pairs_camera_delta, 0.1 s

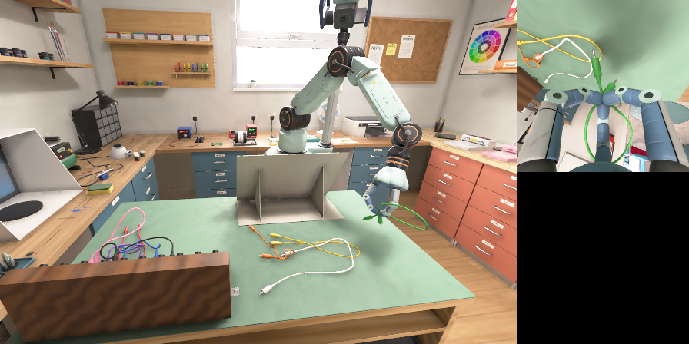R 370 131 709, -31 95 1, 82 28 -50, 3, tips 0 -9 133, 8 4 131, -8 6 134. Base. Camera 1339, 1 -93 -38

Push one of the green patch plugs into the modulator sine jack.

position x=+4 y=+8 z=+1 rotation rx=+4.1 ry=-20.7 rz=+0.5 grip=-3 thumb thumb_x=+0 thumb_y=+6 thumb_z=-4 index index_x=-5 index_y=-2 index_z=-3 middle middle_x=+9 middle_y=-6 middle_z=-7 | base forward=+0 left=+0 turn_left=+0.0
